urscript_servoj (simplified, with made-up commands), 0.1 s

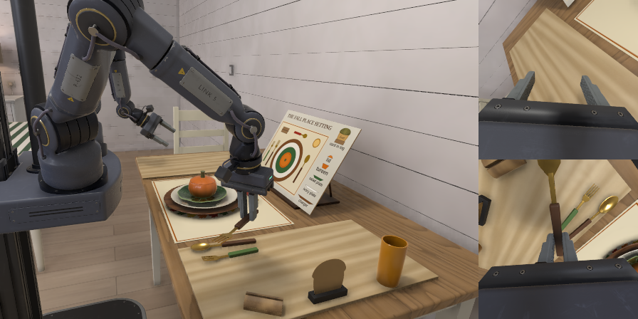R joints 56 33 36 100 -40 45 -41, 444 -399 146, 14 11 -98, -65 76 -1, 13. L joints 40 28 -22 123 104 50 -27, 405 436 152, 81 -12 -57, -49 -67 -56, 79. Torso joints 536. Base. Camera 155 -1030 478, 37 89 -28, 93 -37 4
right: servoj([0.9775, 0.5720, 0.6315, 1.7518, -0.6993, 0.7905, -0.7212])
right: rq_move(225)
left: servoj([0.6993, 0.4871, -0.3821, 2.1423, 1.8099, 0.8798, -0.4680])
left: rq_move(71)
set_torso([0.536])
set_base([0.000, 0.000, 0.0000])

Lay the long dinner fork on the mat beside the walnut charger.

right: servoj([0.9528, 0.5465, 0.6825, 1.7952, -0.6951, 0.8297, -0.8176])
right: rq_move(255)
